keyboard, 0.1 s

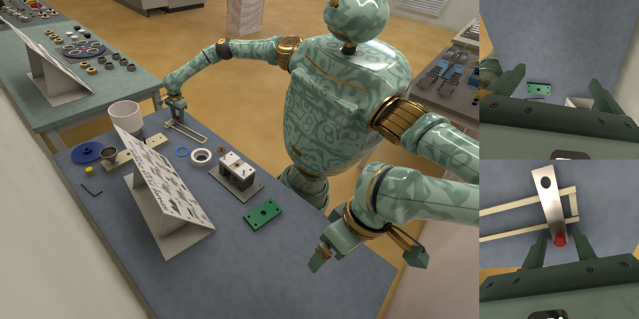R -277 773 1014, 0 100 0, -83 0 56, 46. L 231 463 190, 0 100 -1, -86 0 -51, 110. Base. Camera 792, 5 73 69, 100 -7 0

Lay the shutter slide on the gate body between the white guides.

R> d1 x40
